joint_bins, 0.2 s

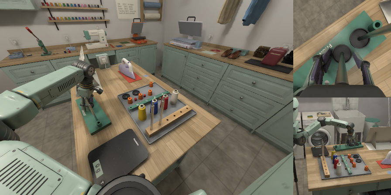R joints -53 110 91 90 86 92 78, 795 120 925, 12 25 -96, 91 -42 0, 65. Torso joints 618. Base. Head -24 40. Camera 234 -34 1357, 70 -31 -64, -40 -91 0

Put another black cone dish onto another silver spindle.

129 136 120 120 120 136 134 139 128 128 128 128 128 128
